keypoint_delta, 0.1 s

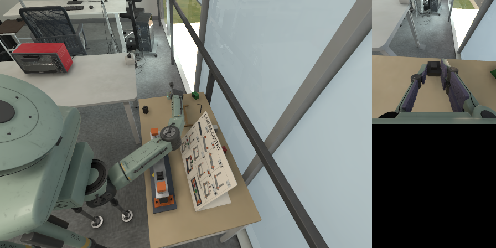R -85 875 1038, -20 65 74, 96 -1 27, 29. Base. Camera 939, 3 76 65, 100 -4 0

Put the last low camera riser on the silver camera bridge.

R506436493495508486476507489 B500500500
